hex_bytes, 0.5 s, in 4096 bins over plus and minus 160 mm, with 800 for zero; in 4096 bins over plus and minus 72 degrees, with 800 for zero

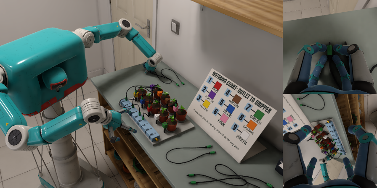R -75 755 808, 48 76 44, -77 12 63, 100, tips 0 -57 124, 57 0 123, 0 57 123, -57 0 123. L 44 984 1665, -22 73 65, 50 -49 72, 23, tips 0 19 123, 19 0 123, 0 -17 123, -17 0 123. Base. Camera 1003, 0 59 81, 100 0 0

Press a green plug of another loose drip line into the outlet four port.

80080080080080080033A8008008008008008008008008008008008007EA7EA824800800800FFF80071F7906C580075080096973997880073B800800800
